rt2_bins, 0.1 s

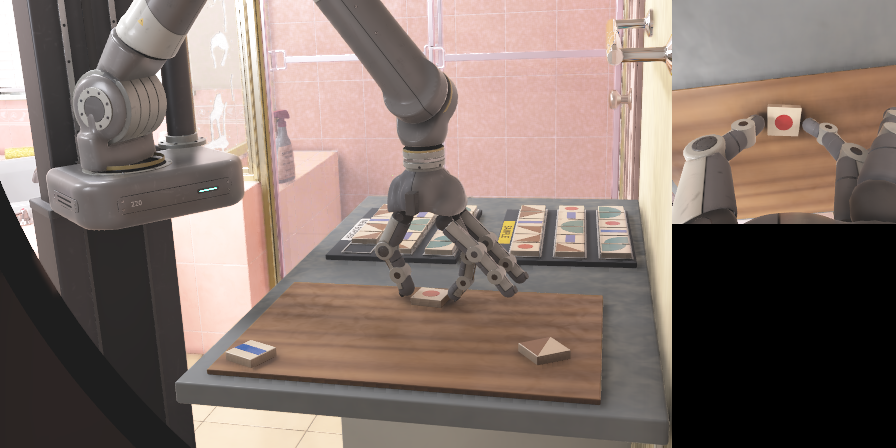R 516 270 36, 2 1 -100, 87 50 2, 52, tips 0 -39 176, 30 125 157, 0 36 179, -30 124 157. Base. Camera 1471 -527 472, -80 53 -26, 57 82 -6

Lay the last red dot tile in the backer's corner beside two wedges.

0 128 128 127 128 128 128 168 128 128 128 128 128 128 128 128 128 128 128 128 128 128 128
